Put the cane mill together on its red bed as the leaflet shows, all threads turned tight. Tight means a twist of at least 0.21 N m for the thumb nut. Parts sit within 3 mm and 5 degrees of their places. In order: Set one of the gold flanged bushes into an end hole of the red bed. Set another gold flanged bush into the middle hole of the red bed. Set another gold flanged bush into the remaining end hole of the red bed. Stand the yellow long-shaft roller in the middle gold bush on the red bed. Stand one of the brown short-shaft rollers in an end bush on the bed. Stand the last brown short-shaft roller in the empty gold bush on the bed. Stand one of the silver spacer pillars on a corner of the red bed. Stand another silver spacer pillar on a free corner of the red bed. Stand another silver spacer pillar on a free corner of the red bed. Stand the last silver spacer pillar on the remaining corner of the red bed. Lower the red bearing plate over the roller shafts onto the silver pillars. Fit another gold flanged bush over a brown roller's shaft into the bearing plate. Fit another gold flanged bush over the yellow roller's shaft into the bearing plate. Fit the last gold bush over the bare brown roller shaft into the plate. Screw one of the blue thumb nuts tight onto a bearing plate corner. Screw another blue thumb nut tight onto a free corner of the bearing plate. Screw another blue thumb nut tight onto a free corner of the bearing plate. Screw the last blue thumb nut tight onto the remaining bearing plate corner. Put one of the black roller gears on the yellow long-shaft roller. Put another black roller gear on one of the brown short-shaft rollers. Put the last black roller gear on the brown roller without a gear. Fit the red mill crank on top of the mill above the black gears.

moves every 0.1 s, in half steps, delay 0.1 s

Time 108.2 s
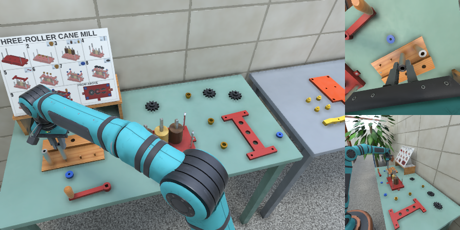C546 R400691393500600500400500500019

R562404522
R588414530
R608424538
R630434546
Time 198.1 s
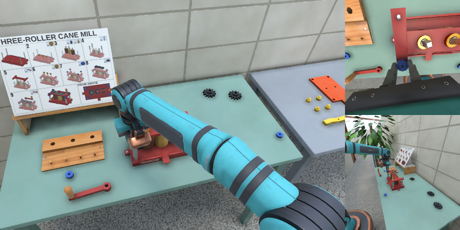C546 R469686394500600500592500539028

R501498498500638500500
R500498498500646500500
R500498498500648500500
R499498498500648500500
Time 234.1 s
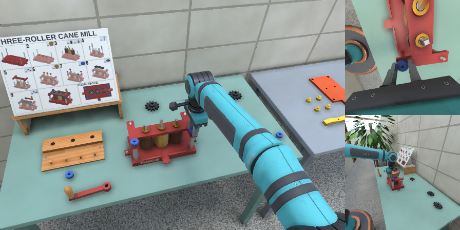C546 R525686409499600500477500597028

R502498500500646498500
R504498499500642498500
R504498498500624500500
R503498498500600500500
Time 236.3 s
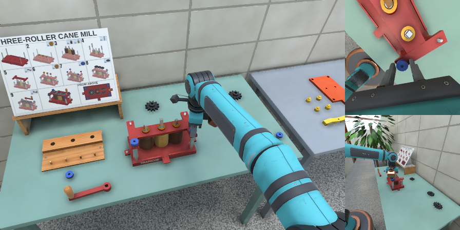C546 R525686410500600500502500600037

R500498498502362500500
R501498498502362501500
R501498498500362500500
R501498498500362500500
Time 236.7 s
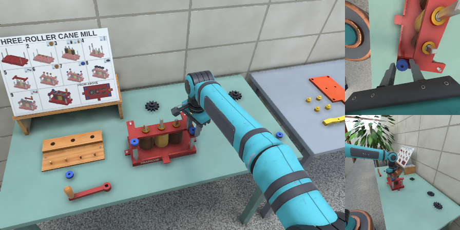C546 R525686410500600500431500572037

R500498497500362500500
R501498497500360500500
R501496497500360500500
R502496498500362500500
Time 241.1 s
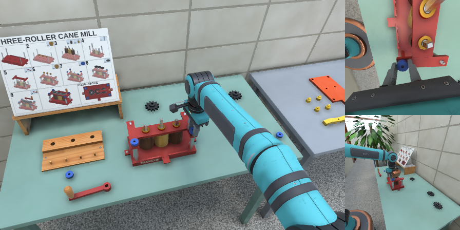C546 R525687409499600499467500594028

R502498500500648498500
R502498500500646500500
R502498500500640500500
R502498499500602500500
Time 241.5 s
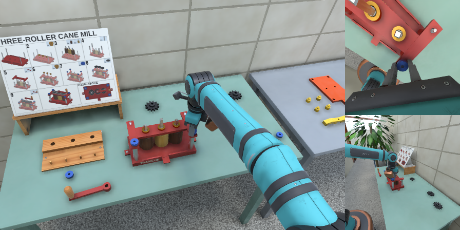C546 R525687409499600500547500588028

R502498499500558500500
hold
hold
hold
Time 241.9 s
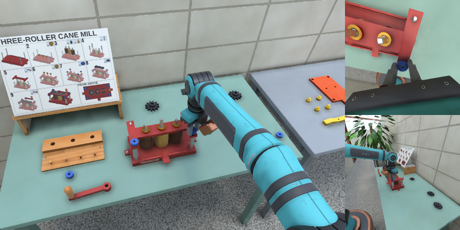C546 R525687410499600500575500566028

hold
R501498499501524499500
R501498499501542499500
R501498498500542500500
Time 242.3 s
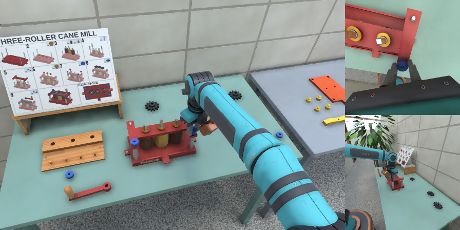C546 R525687410499600500579500562028

hold
hold
hold
hold
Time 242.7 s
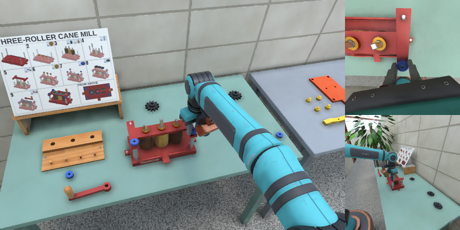C546 R525687410499600500587500549028

R501498498501478498510
R501498498501452498509
R501498498500414500500
R501498498500384500500
R501498499500366500500
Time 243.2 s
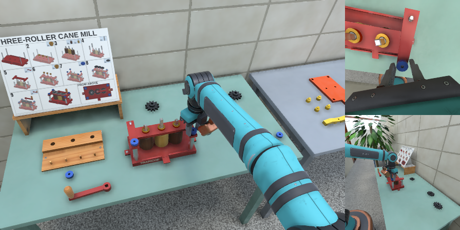C546 R525687410500600500574500567037

R500498497500358500500
R501496497500356500500
R501496498500354500500
R500498498502354500500
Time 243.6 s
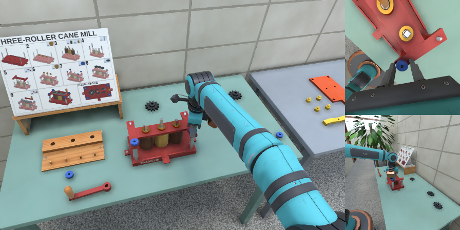C546 R525687410500600500506500600037

R500498498502354500500
R501498498502354501500
R501498498500354500500
R500498497500354500500
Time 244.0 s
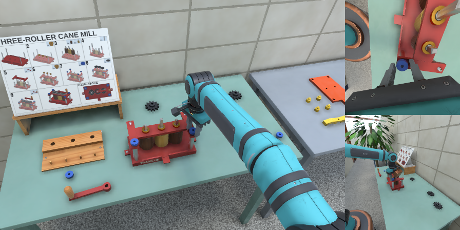C546 R525687410500600500431500572037

R501498497500354500500
R501496497500356500500
R502496498500360500500
R500498498500378500500
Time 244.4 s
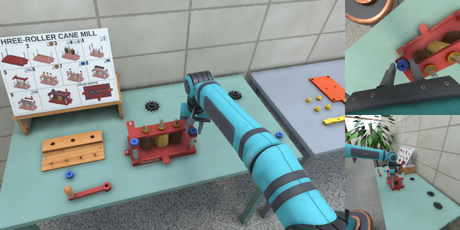C546 R525687410500600499400500498037

R500498498500406502485
R501498498499462502500
R501498498500518500500
R501498498500572500500
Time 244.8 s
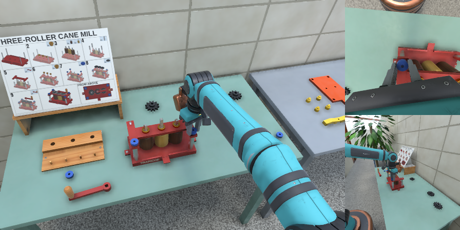C546 R525687409500600499417500445029

R501498498500610500500
R501498498500632500500
R501498498500640500500
R502498498500640500500
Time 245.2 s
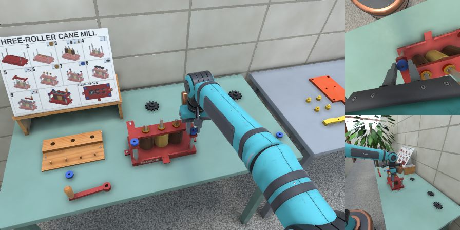C546 R525687409500600499400500491029

R502498498500638500500
R501498497500618500500
R502498499500596500500
R502498499500572500500
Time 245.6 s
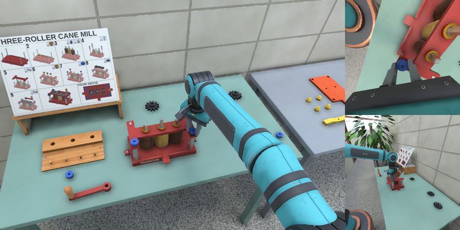C546 R525687409500600499422500563029

R501498499500558500500
R501498498500550500500
R501498498501546498500
R501498498501544498500
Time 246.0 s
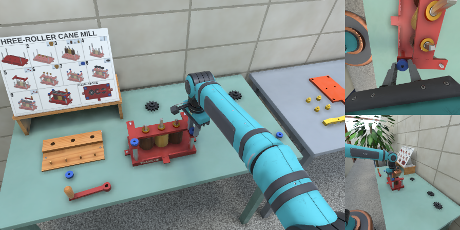C546 R525687409499600499451500587029

R501498498500544500500
R501498498500544500500
R501498498500544500500
R500498500500544500500
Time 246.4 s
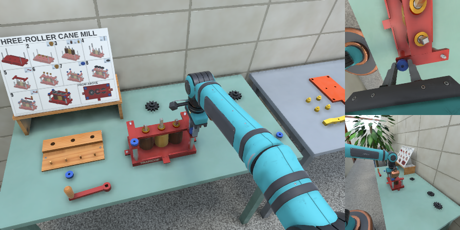C546 R525687409500600500475500597029

R500498500500544500500
R500498500500544500500
R500498500500544500500
R500498500500546500500
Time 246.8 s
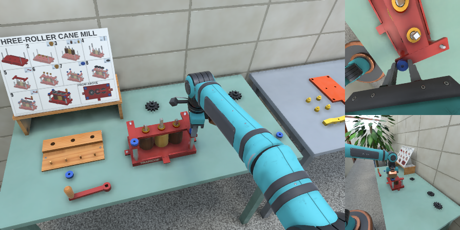C546 R525687409499600500499500600029

R500498500500546500500
R500498498500490500500
hold
hold
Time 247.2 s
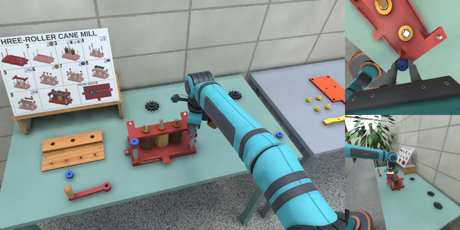C546 R525687409500600500519500598029

hold
hold
R502498498500514500500
R502498498500528500500
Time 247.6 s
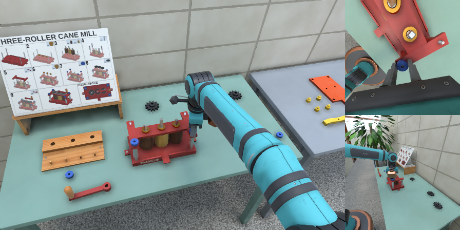C546 R525687409500600500507500600028

R502498498500532500500
hold
hold
hold
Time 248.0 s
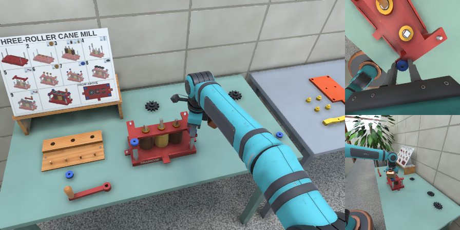C546 R525687409499600500519500598029

hold
R500498498500502500511
hold
hold
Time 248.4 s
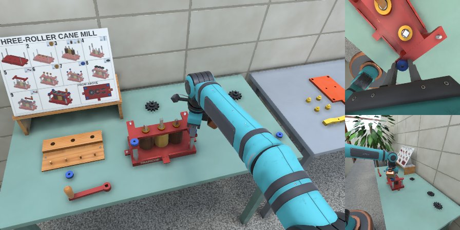C546 R525687409499600500521501598037

hold
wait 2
R502474498
R500448498
R493422495502494500500
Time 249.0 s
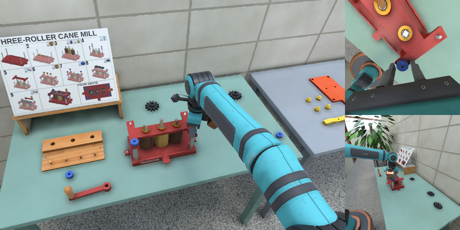C546 R525686409499600499521501598040

R482412492502486500506
R461416488500476500500
R437428481500470500500
R411446473500462500500
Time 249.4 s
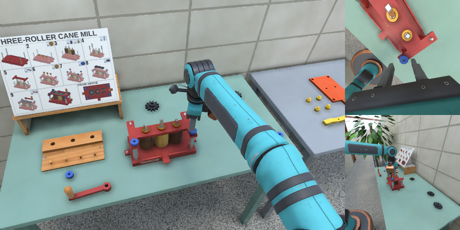C546 R522673409500600500515500599046

R390464467500452500500
R370482461500440500500
R355500458500428502500
R344514454500416502500
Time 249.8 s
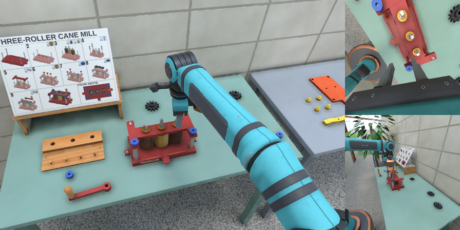C546 R506666404500600500490500599046

R340524453500410502500
R339528452499404502500
R341532452499402502500
R344532454499400502500
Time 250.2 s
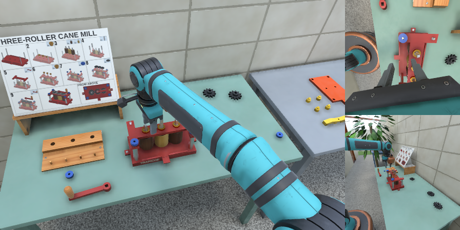C546 R481669397500600500445500583046

R346532454499400501500
R343532454500400503500
R341536454499402503500
R342538455499404503500
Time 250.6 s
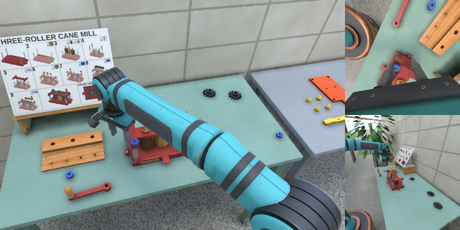C546 R455675390501600500409501541046

R345546455501408502500
R352554457500416502500
R363564460500424502500
R383572466500436502500
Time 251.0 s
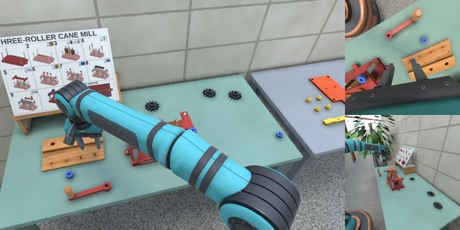C546 R430682383501600500401501489046

R402580473500448502500
R425590479499458502500
R442596484499466502500
R465592490499476502500
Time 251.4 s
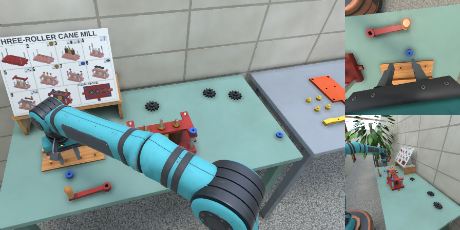C546 R412694378500600500409500458046

R480578494
R493550496
hold
hold
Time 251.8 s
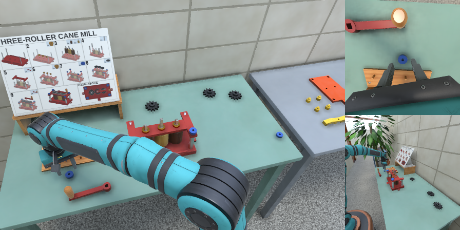C546 R407708376500600500414500449046

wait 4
R503496502
hold
hold
hold
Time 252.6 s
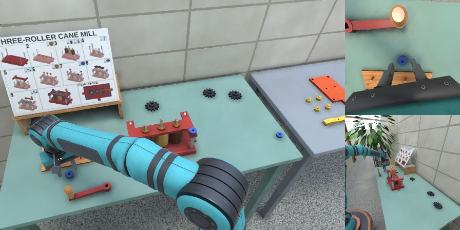C546 R407709376500600500414500449046

R502508501
R502520501
R502532501
R502534501
R503528499
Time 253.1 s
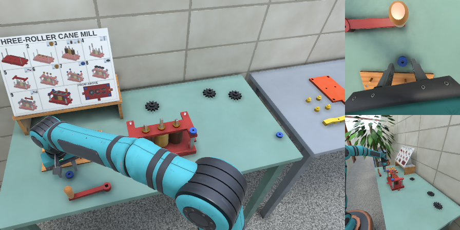C546 R407712377500600500414500449046

R503518499
R503508499
R503502499
hold
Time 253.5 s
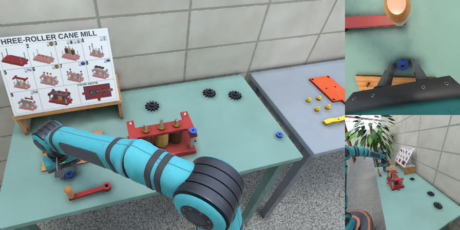C546 R407716377500600500414500449046

R503498499500500500460
R503498499500500500460
R503498499500500500460
R502498501500500500472
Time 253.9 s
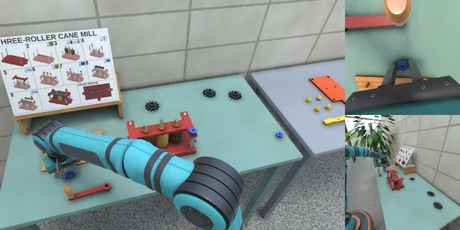C546 R407716377500600500414500449028

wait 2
R506470501500486500500
R512444507500470500500
R527420517500448500500
R540414527500428500500
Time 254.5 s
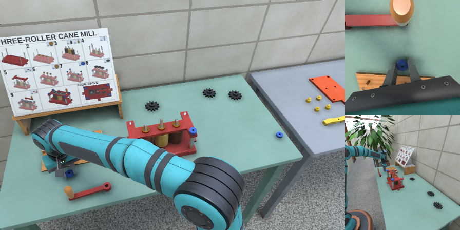C546 R407713377500600500418500443028

R551422536500412500500
R557430542500404500500
R560442545500400500500
R560450544500398500500
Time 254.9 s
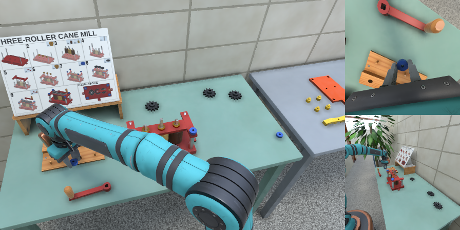C546 R414701382500600500450500413028

R558458543500396500500
R557460542500396500500
R558464543500396500500
R558466542500396500500
